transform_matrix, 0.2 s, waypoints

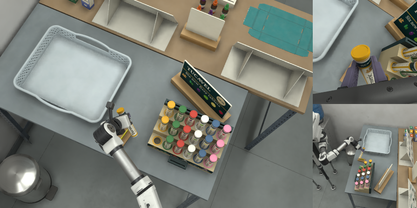R 730 -131 1069, 62 -16 -77, 32 -84 44, 28. Base. Camera 244 -262 2494, 37 1 -93, 19 -98 7
matrix: 0.715 0.324 0.619 0.730 0.521 -0.837 -0.165 -0.131 0.465 0.440 -0.768 1.069; gripper: 0.028
base: 0.000 0.000 0.000

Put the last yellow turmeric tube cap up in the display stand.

matrix: 0.747 0.156 0.646 0.720 0.377 -0.900 -0.218 -0.154 0.548 0.406 -0.731 1.069; gripper: 0.000
